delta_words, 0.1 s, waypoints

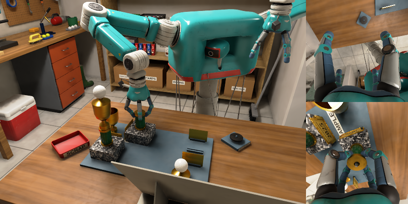R -60 468 754, 1 100 -1, 99 -1 10, 30, tips 0 -22 122, 21 0 122, 0 22 122, -23 0 122. L 398 238 768, 0 100 0, -96 0 -28, 126, tips 0 73 123, 73 0 123, 0 -73 123, -73 0 123. Camera 586, -1 48 88, 100 2 0

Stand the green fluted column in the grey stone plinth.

R down 3 tipaway 0 close 15t500517492i475502486m500474486r527502485 L away 1
